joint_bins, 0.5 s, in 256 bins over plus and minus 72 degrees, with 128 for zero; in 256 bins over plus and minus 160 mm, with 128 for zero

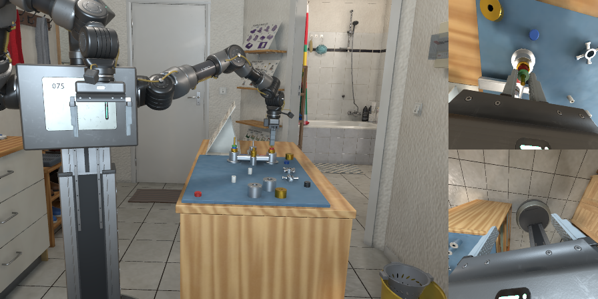R joints 141 -12 -121 91 -44 49 -161, 453 61 1144, 0 0 -100, 0 -100 0, 110. L joints 44 125 -120 65 -28 48 -61, -137 831 973, 0 -1 -100, 93 -38 0, 24. Torso joints 733. Base. Camera 1364 55 1292, -92 33 -21, 33 94 3

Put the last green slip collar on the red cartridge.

128 128 128 128 128 128 128 255 131 127 125 127 129 126 128 0 128 128 128 128
